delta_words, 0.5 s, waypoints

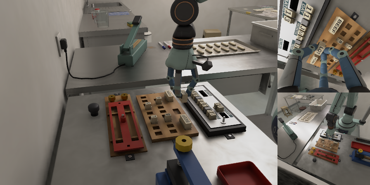R 119 337 640, -1 100 0, -98 -1 -18, 13, tips 0 -27 150, 7 4 146, -7 4 146. Base. Camera 420, -2 46 89, 100 3 0

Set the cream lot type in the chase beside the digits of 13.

R right 97 up 5 near 32 tipright 2 close 13t500509497i496493496m504492496
